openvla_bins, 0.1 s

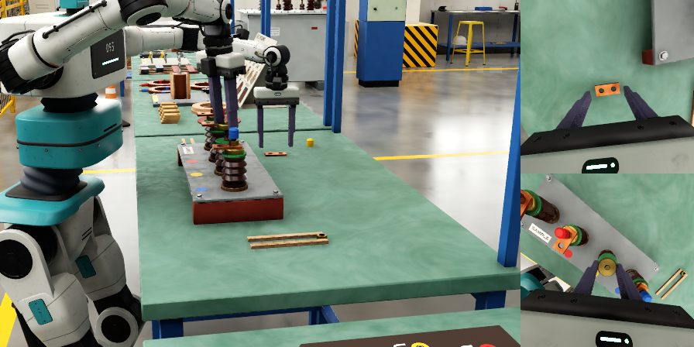R -82 -124 1629, 7 93 35, 65 22 -73, 43. L 47 -92 2045, -1 96 29, -99 4 -14, 79. Base. Camera 532, 0 -96 -28

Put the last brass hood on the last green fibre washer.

128 135 130 128 128 128 69 128 134 130 128 128 128 157 128 128 128
